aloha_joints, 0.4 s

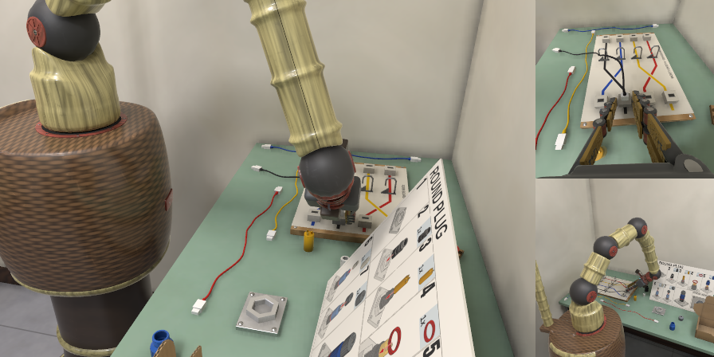R joints 29 42 27 89 59 56 24, 579 -82 57, 18 71 -68, 97 -23 2, 32. Torso joints 254. Camera 468 -887 531, -4 89 -45, 100 4 0
[0.515, 0.729, 0.468, 1.557, 1.028, 0.983, 0.418, 0.24, 0.254]

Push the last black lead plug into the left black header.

[0.525, 0.653, 0.461, 1.589, 0.965, 1.002, 0.336, 0.24, 0.254]
